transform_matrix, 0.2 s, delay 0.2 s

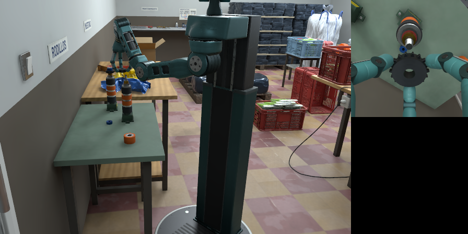R 65 -566 303, 0 0 -100, 50 87 0, 48, tips 0 -33 152, 28 16 152, -27 16 152. Base. Camera 1015 725 636, -68 -64 -36, -69 73 2
matrix: -0.866 0.499 0.003 0.065 0.499 0.866 -0.003 -0.566 -0.004 -0.002 -1.000 0.303; gripper: 0.048; thumb: 0.000 -0.033 0.152; index: 0.028 0.016 0.152; middle: -0.027 0.016 0.152
base: 0.000 0.000 0.000

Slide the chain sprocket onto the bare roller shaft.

matrix: -0.866 0.499 0.000 0.046 0.499 0.866 0.005 -0.567 0.003 0.004 -1.000 0.299; gripper: 0.034; thumb: 0.000 -0.025 0.150; index: 0.017 0.010 0.148; middle: -0.016 0.009 0.149
